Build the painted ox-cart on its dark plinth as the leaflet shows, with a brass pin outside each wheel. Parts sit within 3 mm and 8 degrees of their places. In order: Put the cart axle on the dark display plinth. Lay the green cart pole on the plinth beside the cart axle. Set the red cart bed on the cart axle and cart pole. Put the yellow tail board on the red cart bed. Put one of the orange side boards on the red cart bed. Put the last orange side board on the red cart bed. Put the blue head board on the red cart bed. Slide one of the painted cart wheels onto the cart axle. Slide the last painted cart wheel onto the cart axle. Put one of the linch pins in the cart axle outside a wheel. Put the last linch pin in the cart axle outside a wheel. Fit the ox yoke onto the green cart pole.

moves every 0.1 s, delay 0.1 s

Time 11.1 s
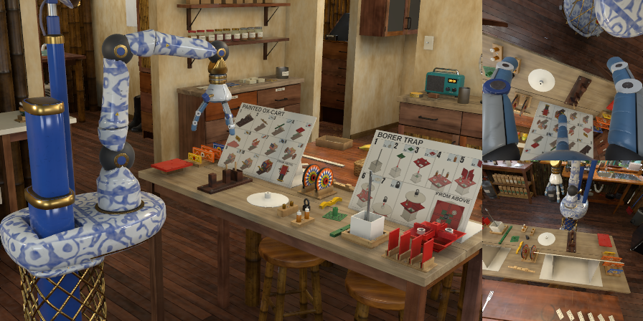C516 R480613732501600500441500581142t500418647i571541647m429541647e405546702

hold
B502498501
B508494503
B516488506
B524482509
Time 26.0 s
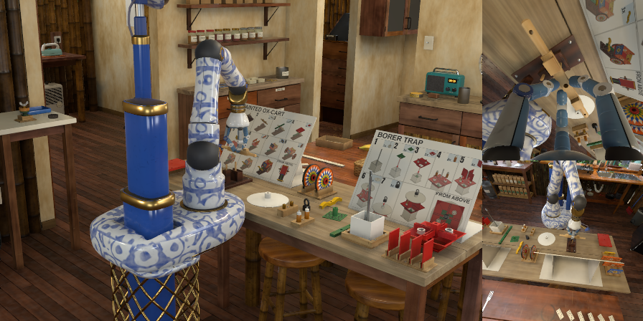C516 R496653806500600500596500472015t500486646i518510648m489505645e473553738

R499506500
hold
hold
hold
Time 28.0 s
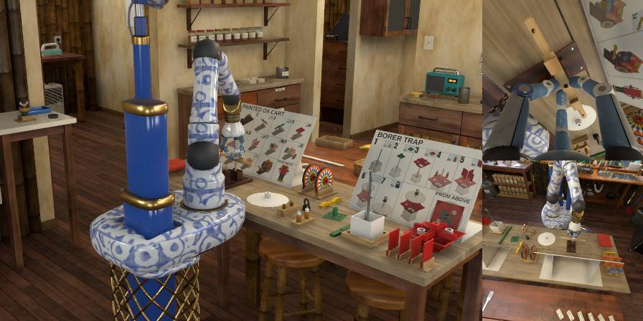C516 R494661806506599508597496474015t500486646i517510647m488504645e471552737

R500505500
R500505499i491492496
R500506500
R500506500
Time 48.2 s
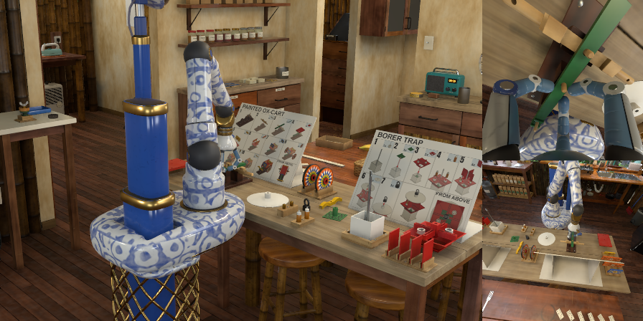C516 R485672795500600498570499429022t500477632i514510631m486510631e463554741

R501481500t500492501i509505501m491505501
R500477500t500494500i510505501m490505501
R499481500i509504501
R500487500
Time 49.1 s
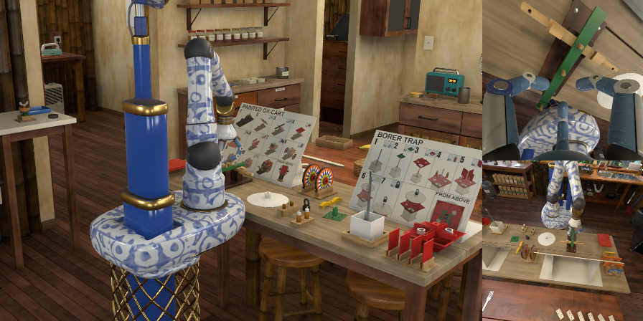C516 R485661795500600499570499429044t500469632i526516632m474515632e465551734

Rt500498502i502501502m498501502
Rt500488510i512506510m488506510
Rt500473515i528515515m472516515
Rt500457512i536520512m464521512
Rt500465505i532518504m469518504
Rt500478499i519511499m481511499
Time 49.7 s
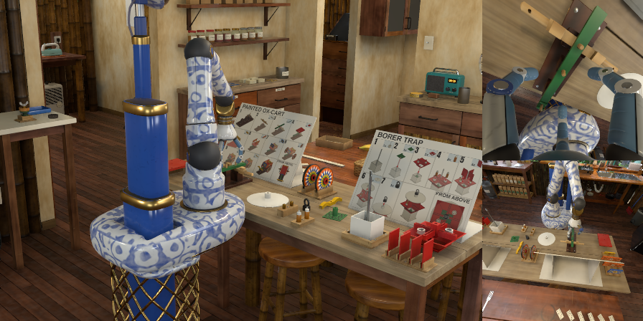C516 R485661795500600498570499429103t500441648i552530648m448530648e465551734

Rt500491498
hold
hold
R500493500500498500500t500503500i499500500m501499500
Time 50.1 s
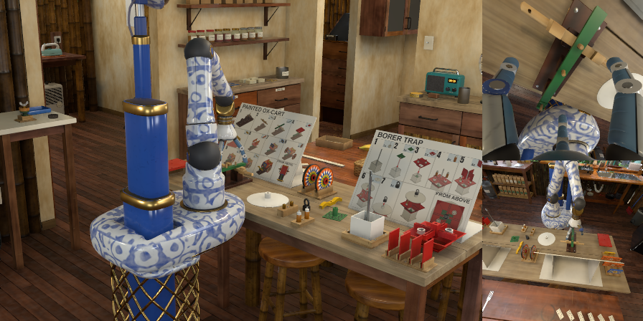C516 R485661795500600498570499429142t500419647i570540647m429541647e465551734

R499486501500495500500t500508501i495497502m506497502
R493478505500488501500t500502500i499499500m502499500
R484475511499481501500t500501500i498499501m502499501
R470479519499474501500t500504501i492496502m507496502
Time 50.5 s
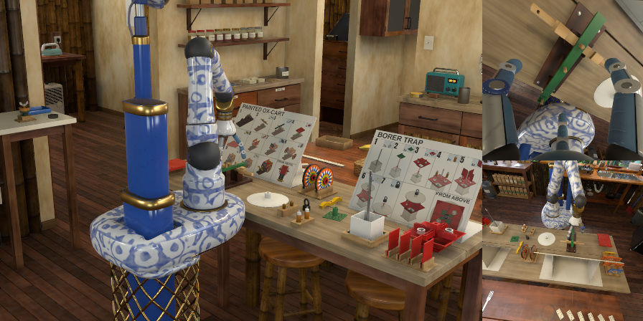C516 R484656796500600499576499435139t500424648i568539648m433539648e465550731

R457488527499468502500t500499500i501500500m499500500
R449496532499465503500t500503501i495497501m505497501e482510523
R448502534500466503500t500496499i504502498m497502498
R446506534500467503500
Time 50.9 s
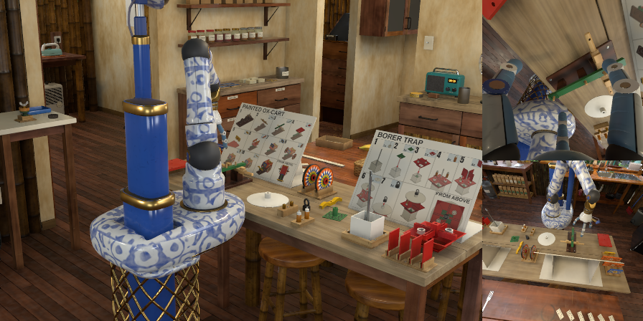C516 R467650807499600497597500474134t500424648i565537649m435537649e461552736

R447509533500468504500
R447510534501468504500t500499499m498501499
R448511534501468504500
R452512531501470504500
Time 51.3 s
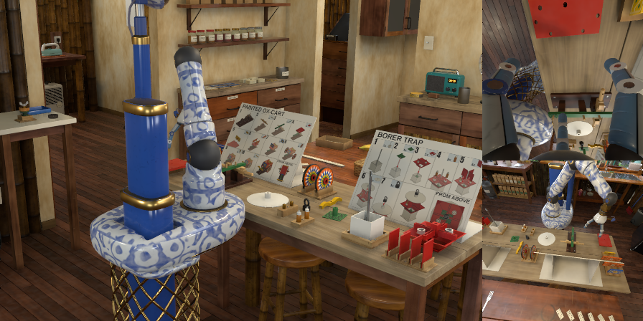C516 R444653822497600495597504523140t500421647i568539647m433539647e453560750

R456513528501472504500
R465514522502477504500
R474515517502482503500
R486514510501487502500
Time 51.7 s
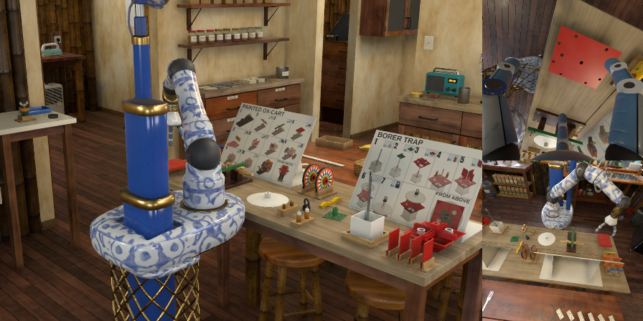C516 R426658834495600494580508560140t500422646i568539647m432539647e447572762

R495511504501493501500
R500506500
hold
R500500500500500501500
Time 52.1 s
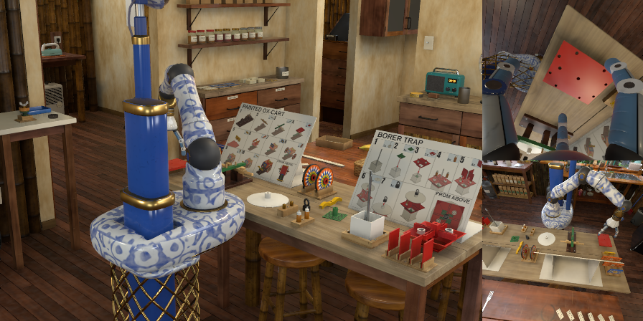C516 R422663836494600494571508570140t500422646i568539647m432539647e446576766

hold
hold
hold
hold
R500505501
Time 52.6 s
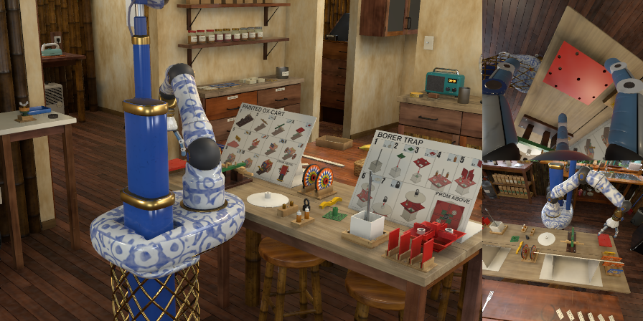C516 R422663836493600494571509570140t500422646i568539647m432539647e447576766

R499511502
R499518503
R499523503
R499523502
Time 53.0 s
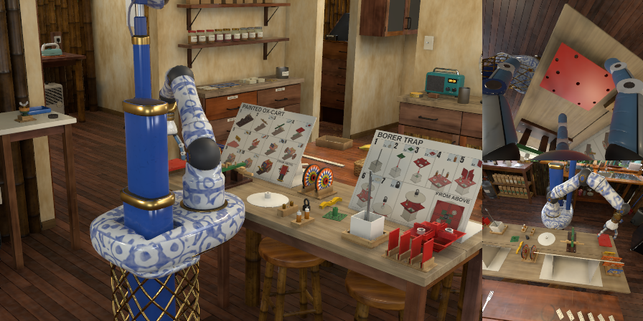C516 R422669837494600494571509570140t500422646i568539647m432539647e446578767

R500519500
R500514499
R500510500
R500505500
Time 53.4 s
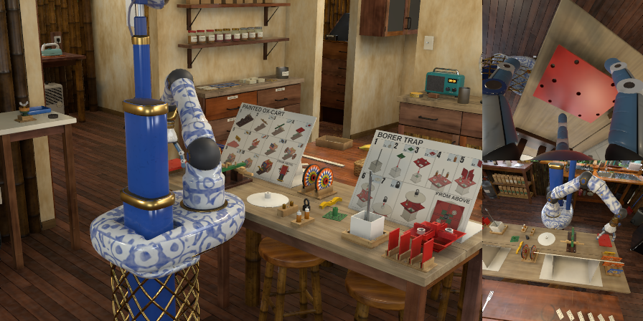C516 R421676838494600494571509570140t500422646i568539647m432539647e445581770

hold
hold
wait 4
R500501499500501499500t500507500i496498500m504497500
Rt500512500i491495500m509495500
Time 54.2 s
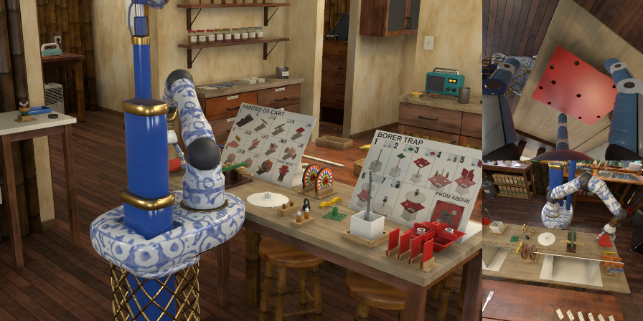C516 R421677838494600494571509570140t500422646i568539647m432539647e445581770

Rt500512500i491495500m510495500
Rt500505500i498499500m502499500
Rt500498501i497499501m503498501
Rt500501502i492496502m508496502
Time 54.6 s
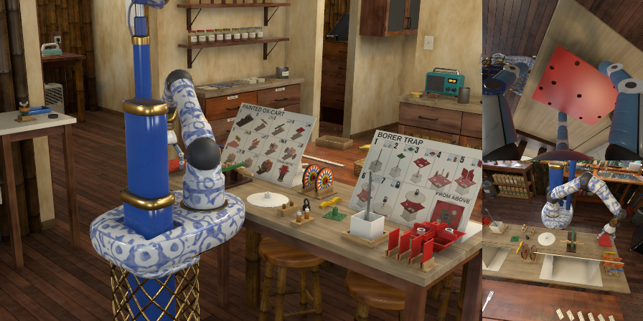C516 R421677837494600494572508569120t500434647i560534647m440534647e445582770

Rt500503501i491495502m509495502
Rt500507500i489494501m511494501
hold
hold
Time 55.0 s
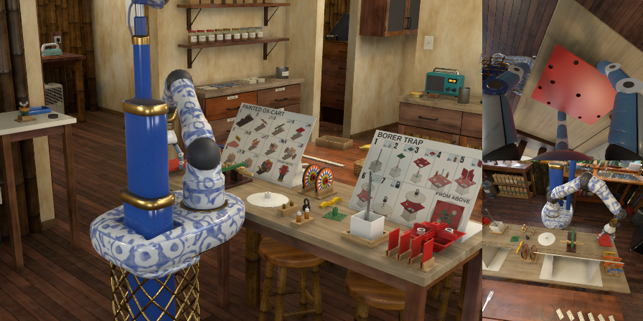C516 R421677837494600494572508569115t500436648i559532648m441531648e445582770

hold
hold
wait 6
R500494500
R500488500
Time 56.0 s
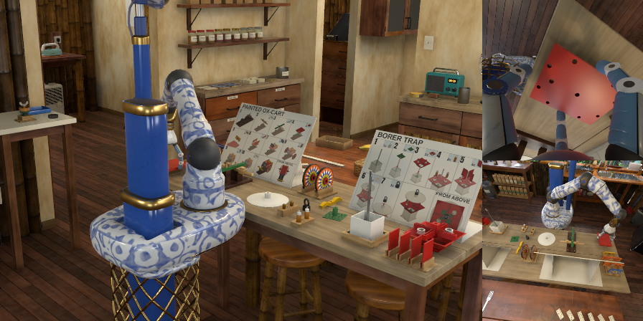C516 R421677837494600494572508569112t500439648i559530648m442530648e445582770

R502483499
R506481497
R517481492
R528484485
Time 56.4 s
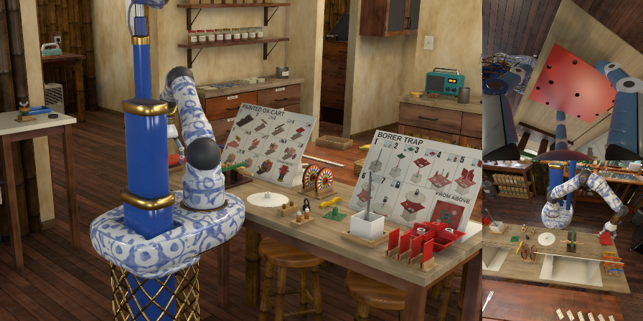C516 R423670837494600494572508569112t500439648i559530648m442529648e446578768

R540485480e516473479
R549485476500500499500
R553486473500500499500
R555487473
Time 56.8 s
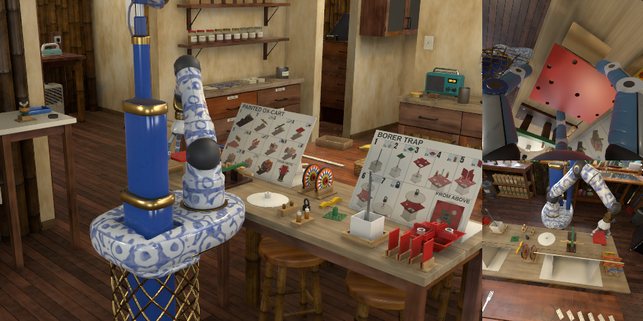C516 R441664827494600495572508569112t500439648i559530648m442529648e453568760

R555487473500500499500
R555487473
R554488473
R554489474
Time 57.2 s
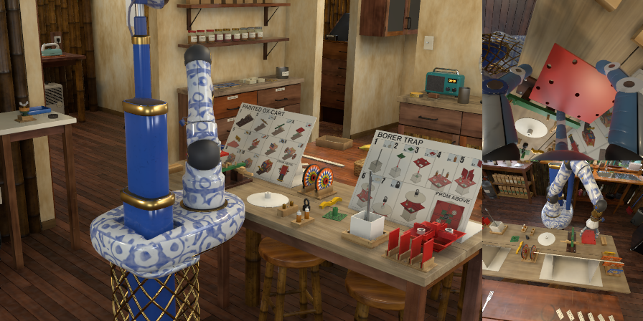C516 R464659816495600496572507569112t500439648i559530648m442529648e463558748

R551492475500500499500
R545495478
R535500483
R526504488
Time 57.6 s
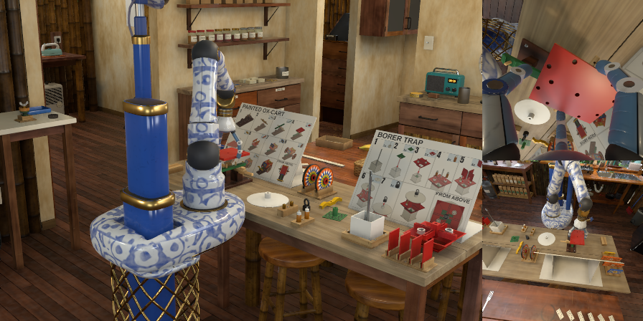C516 R484656805495600496572506569112t500439648i559530648m442529648e470553740

R515507493
R506508497
R501505499
hold
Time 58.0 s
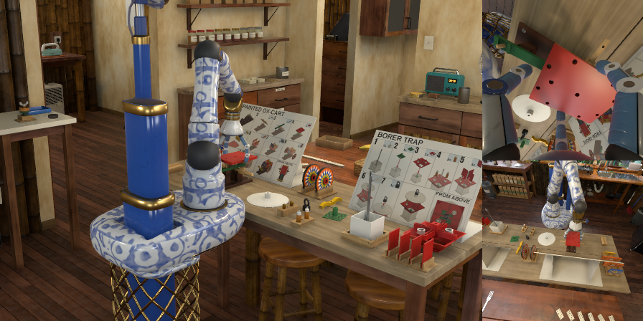C516 R490659802495600496572506569112t500439648i559530648m442529648e472553740

hold
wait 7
R500501500
R500502501501500499500
R501503501501500498500
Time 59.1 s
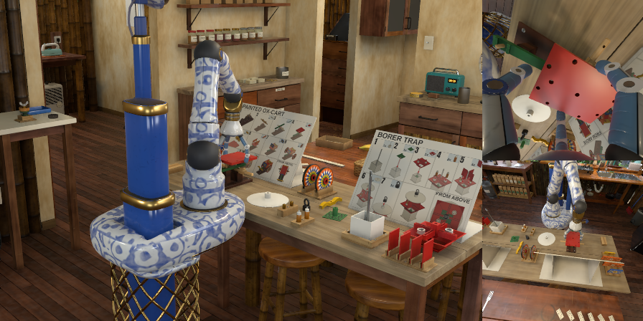C516 R490660802496600496572506569112t500439648i559530648m442529648e472553740

R501504501
R500505501500500499500
R500505501
R500505500
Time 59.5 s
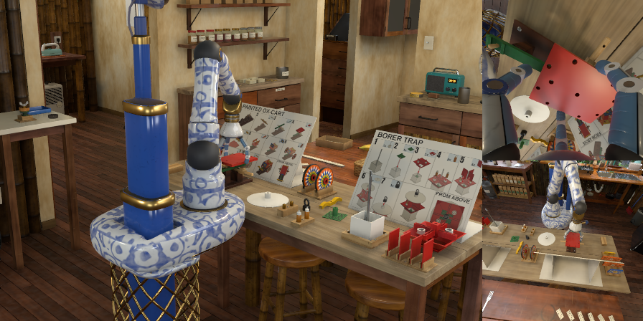C516 R490661803498600496572504569112t500439648i559530648m442529648e472554741

R500505500
R500505500
R500505500
R500504500
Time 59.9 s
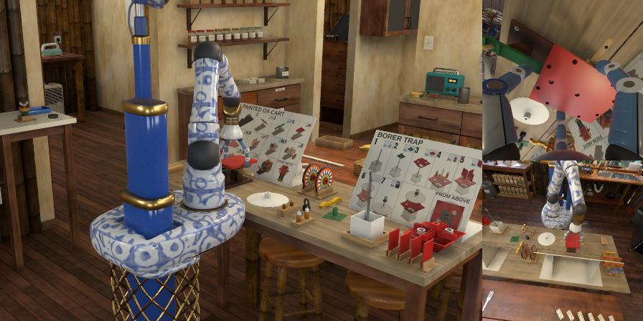C516 R490664803498600496572504569112t500439648i559530648m442529648e472554742

R500503500
R500502500
R500501500
hold
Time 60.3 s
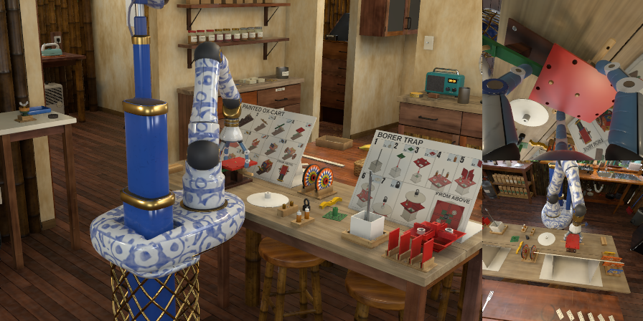C516 R490665803498600496572504569112t500439648i559530648m442529648e472555743

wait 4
Ri490498501m510498501
Rt500497500i493500501m507500501
Rt500491500i499503501m500504501
R500498499t500487499i505507499m494507499
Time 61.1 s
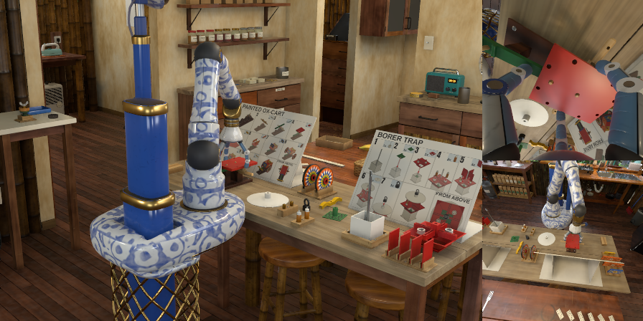C516 R490666803498600496572504569113t500439648i559530648m441529648e472555743

R500493500t500488499i506508499m493508499
R500489500t500493499i507507498m494506498
R500488500i503503499m497503499
R500489500i501500500
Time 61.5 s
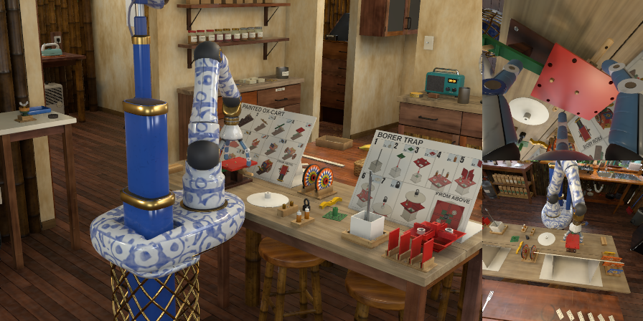C516 R490663803498600496572504569134t500424647i565538647m435537647e472554742

hold
R500498500
hold
hold
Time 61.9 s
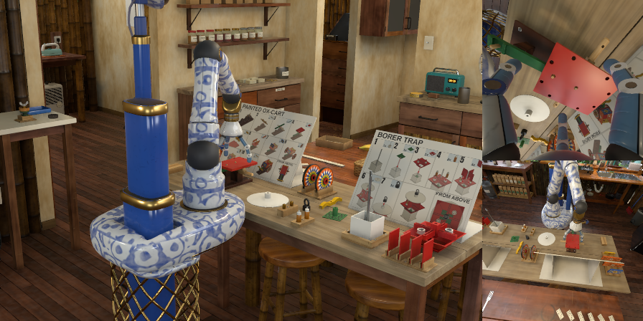C516 R490660803498600496572504569136t500424647i566538647m434538646e472553740

hold
R505497502t500506500i495498500m505497500
R510493505501500499500t500512500i491495500m510494500
R515488508t500512500i490494500m511494500
R517486509501499500500t500508500i491494500m510494500
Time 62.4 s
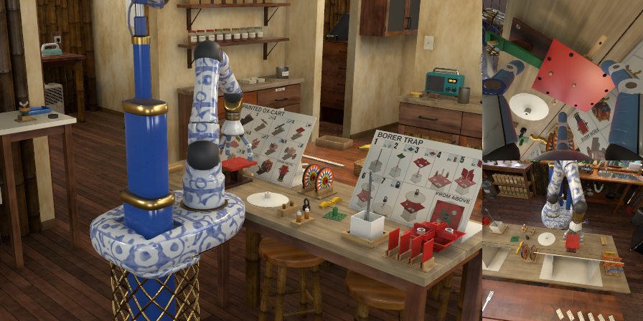C516 R492659804498600497572503569125t500430647i561535647m439535647e472553740

R515489508501499500500t500504500i490494500m511494500
R510493505t500504500i490494500m511494500
R505497503t500505500i490495500m511494500
Rt500507500i490494500m510494500
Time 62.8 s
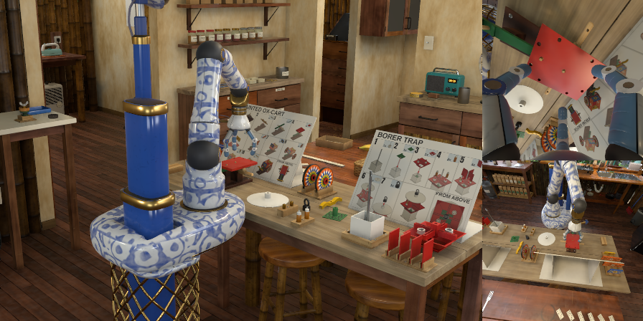C516 R498654807499600498571502570099t500439647i549528647m452528646e474554741

R500499500t500509500i490494500m510494500
Rt500509500i490494500m510494500
Rt500509500i489494500m510494500
Rt500510500i489494500m510494500
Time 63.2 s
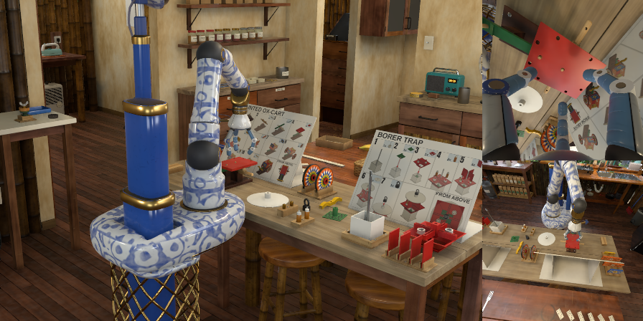C516 R498654807499600498571502570074t500449647i537521647m464521647e474554741

R500500500t500512500i489494500m510494500
Rt500512500i489494500m510494500
Rt500512500i495497500m504497500
Rt500513500i495497500m504498500 B500501500
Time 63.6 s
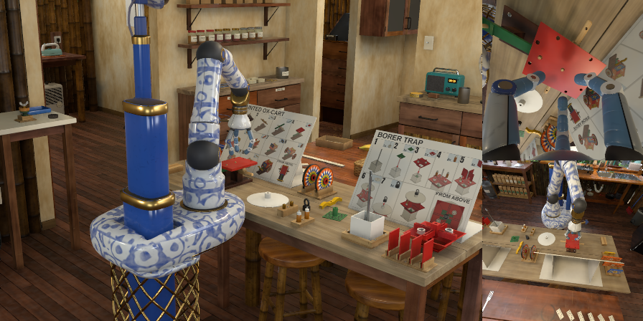C516 R498654807499600498571502570046t500463647i524514647m476514647e474554741

Rt500502499i497498499m502499499 B500505500
Rt500504498i492495497m508495497 B501512500
Rt500505500i499500500m501499500 B501520500
Rt500504500i497498499m502499500 B500526500
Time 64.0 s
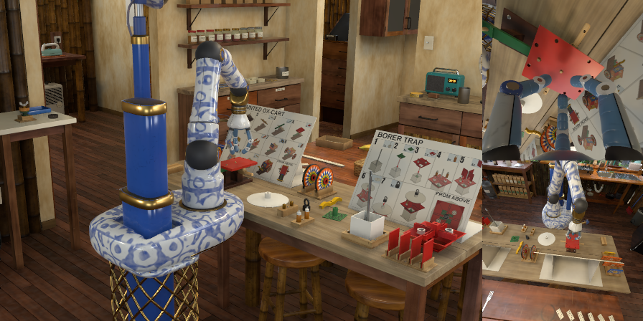C516 R497654809499600498571502570032t500471646i519511646m481511646e472554743

Rt500507498i493496497m506497497 B500531500
Rt500501501i502501501m498501501 B500538500
Rt500500501 B501543499
B501547499
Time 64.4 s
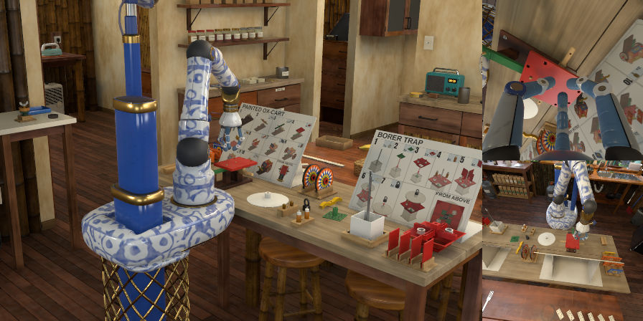C516 R488654819499600498571502570020t500479645i514508644m485509644e463554752

B501548500
B500551500
B500552500
B501552500
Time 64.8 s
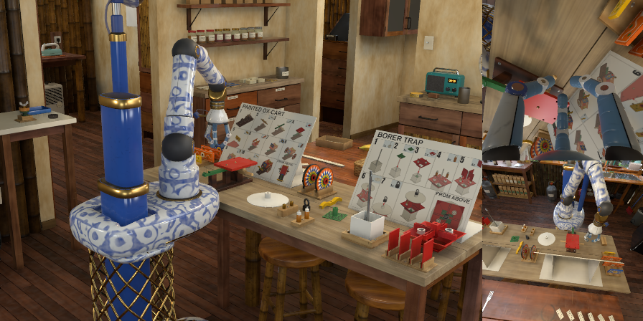C516 R474654834499600498571502570029t500477647i519511647m481511647e449554768

B501551499
B501549499
B500546500
B500541500
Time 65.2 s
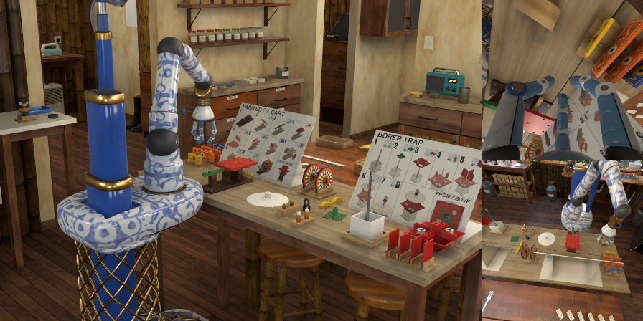C516 R459654850499600498572502570029t500477647i519511647m481511647e434554783

B501536500
B501531500
B500525500
B500519500
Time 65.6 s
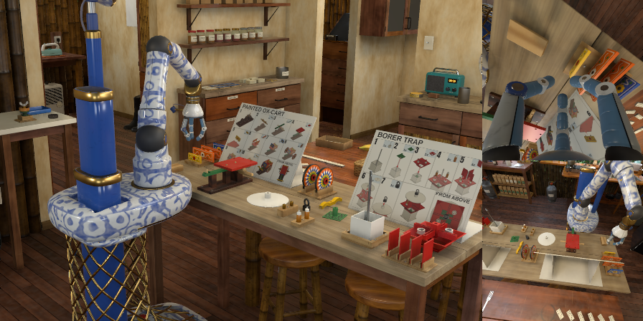C516 R448654861499600498572502570029t500477647i519511647m481511647e423554795

B500511500
hold
hold
hold
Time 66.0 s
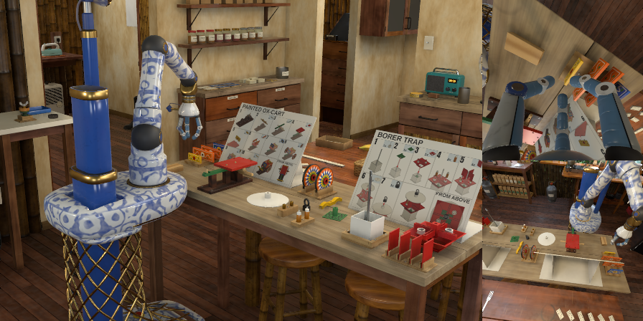C516 R444654865499600498572502570029t500477647i519511647m481511647e419554799

hold
R503504502
R507508505
R511516510501500500500
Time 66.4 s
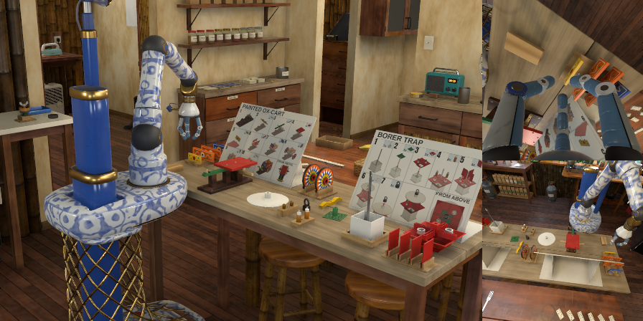C516 R445654865499600498572502570029t500477647i519511647m481511647e420554799

R514524512501499499500
R513526510
R509524507502500499500
R504518503
